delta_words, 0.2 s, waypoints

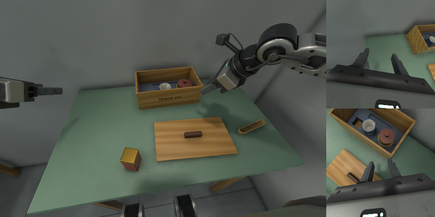R 152 288 353, -38 84 39, 56 -12 82, 38. L -355 258 306, 18 64 74, 97 0 -23, 64. Base. Head -9 49. Camera 416, 0 75 66, 100 0 0

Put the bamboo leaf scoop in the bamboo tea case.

R right 28 down 1 near 15 tipnear 2 ccw 9 tipright 3 close 4 L right 0 B500500500
